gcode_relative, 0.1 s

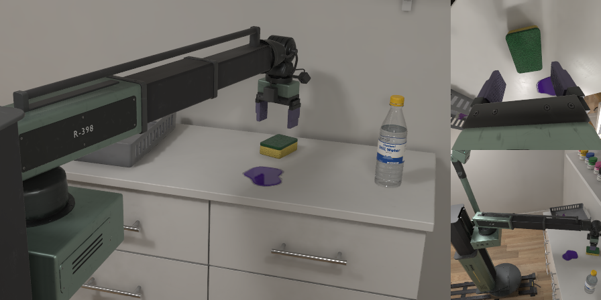R 868 -243 94, 0 -1 -100, -35 -94 1, 84. Base. Camera -842 -580 646, 90 25 -35, 28 -96 2

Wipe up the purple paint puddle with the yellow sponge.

G4 P0
